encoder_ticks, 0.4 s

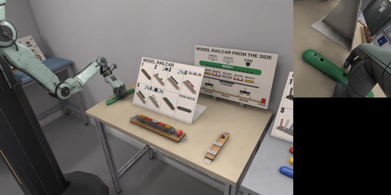R joints -74 20 81 -40 -107 93, 345 453 7, 3 -1 -100, 88 -48 3, 30, tips 22 21 129, 22 88 130, 8 52 88, -14 49 78. Torso joints 706. Base. Camera 976 -675 723, -32 80 -51, 95 30 -12
1204,2278,2971,1595,832,3106,30,22,21,129,22,88,130,8,52,88,-14,49,78,706,0,0,2048

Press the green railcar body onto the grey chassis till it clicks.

1204,2240,3075,1586,867,2953,29,22,22,129,22,88,130,8,53,90,-14,48,80,706,0,0,2048
